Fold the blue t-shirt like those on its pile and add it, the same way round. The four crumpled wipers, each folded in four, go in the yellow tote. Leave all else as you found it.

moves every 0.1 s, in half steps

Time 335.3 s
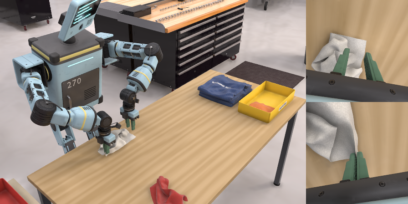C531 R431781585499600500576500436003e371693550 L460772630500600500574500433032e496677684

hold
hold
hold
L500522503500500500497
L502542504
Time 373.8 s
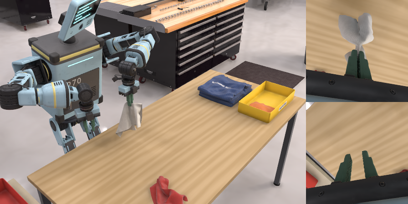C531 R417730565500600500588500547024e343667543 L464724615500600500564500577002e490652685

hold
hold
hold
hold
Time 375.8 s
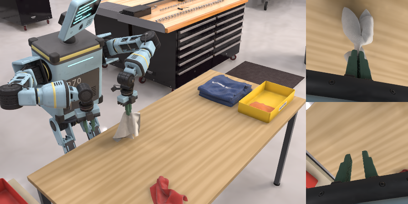C531 R417730565500600500588500547024e343667543 L461741618500600500564500577002e492659682

L515542486
L518542486e499520486
L520538483
L523536480
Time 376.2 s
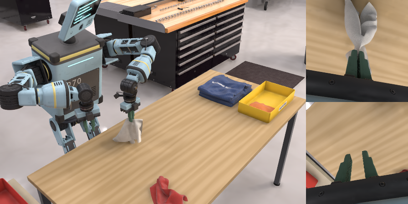C531 R417730566500600500588500547024e343667543 L465750615500600500564500577002e491665679

L523536480
L523534480
L524534479
L524534479
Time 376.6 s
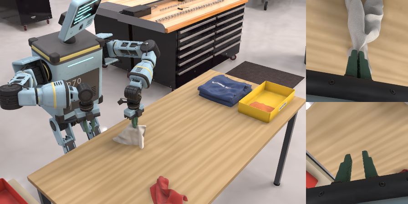C531 R417730566500600500588500547024e343667543 L470758610500600500564500577002e491671676

L523536477
L521536479
L523536480
L524536479
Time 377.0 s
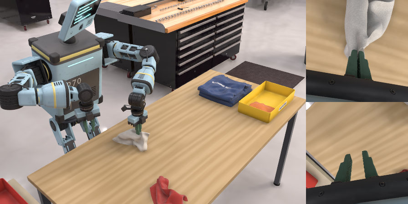C531 R417730565500600500588500547024e343667543 L475766606500600500564500577002e489678673

L524536479
L523536480e487524481
L519534482
L517534483
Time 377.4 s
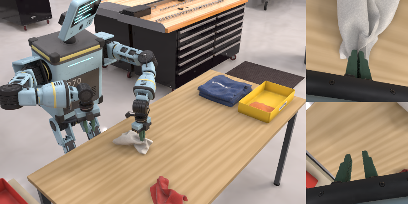C531 R417730565500600500588500547024e343667543 L480774601500600500564500577002e487684669

L516532485
L513530488
L512530489
L512530489
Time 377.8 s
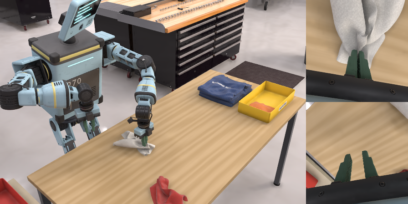C531 R417730566500600500588500547024e343667543 L483780598500600500564500577002e484690666

L509524492
L507518495
hold
hold
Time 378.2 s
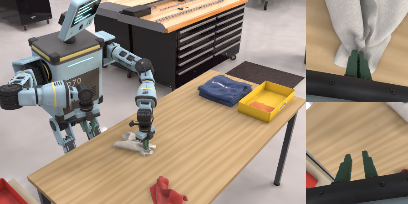C531 R417730566500600500588500547024e343667543 L484785597500600500564500577002e483694665

hold
hold
L500500500500500500533
hold
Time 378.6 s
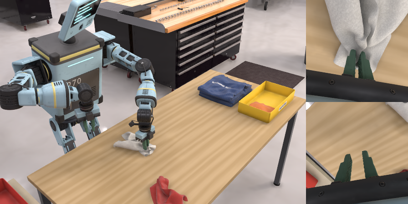C531 R417730565500600500588500547024e343667543 L484784597500600500564500577015e483693665

hold
hold
hold
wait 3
L500488500500502500500
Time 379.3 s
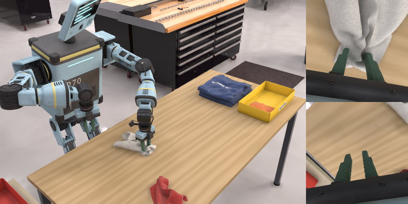C531 R417730565500600500588500547024e343667543 L484784597500600500564500577035e483693665

L500474500
L500456500500504500500
L499444504500504500500e512458511
L498434509500506500500e515448516
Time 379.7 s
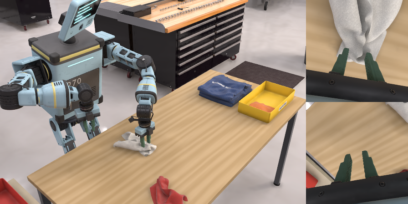C531 R417730565500600500588500547024e343667543 L484776598500600500566500575035e485687666

L492432515502510501500e517450520
L485432529502514501500e522448533
L479428542500514500500e525442544
L472430553500514500500e524440551
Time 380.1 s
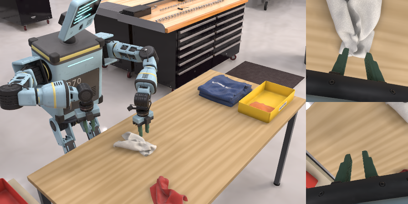C531 R417730565500600500588500547024e343667543 L481761603500600500572500569035e490676673

L468436560502514501500
L467442564502514501500
L466444566502514501500
L463452569502518501500
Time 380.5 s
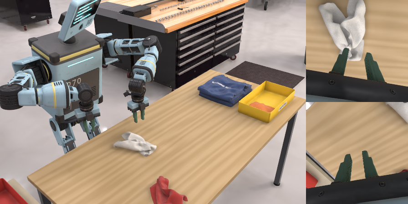C531 R417730565500600500588500547024e343667543 L474747617500600499579500561035e494665685

L462456570500522500500e511462555
L461462575500524500500e508464555
L461468575503524500500
L469480563503522500500
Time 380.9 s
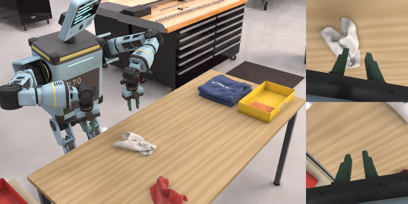C531 R417730566500600500588500547024e343667543 L466739632501600499589500546035e497658697

L476492545502516501500
L487498523502508501500
L496500507
hold
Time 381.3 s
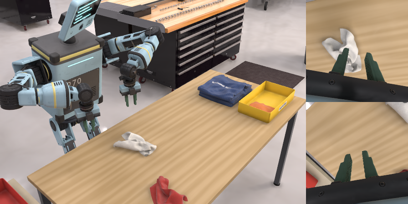C531 R417730565500600500588500547024e343667543 L463738639500600500592500539035e497657701

hold
L491516495500496500500
L482536487500492500500
L473556482500484500500
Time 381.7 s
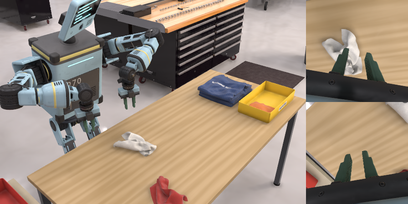C531 R417730566500600500588500547024e343667543 L460743637500600500590500543035e497659698

L467570477500478500500e492530442
L466578475499476502500e489536440
L467580477499474502500
L476578484500476500500
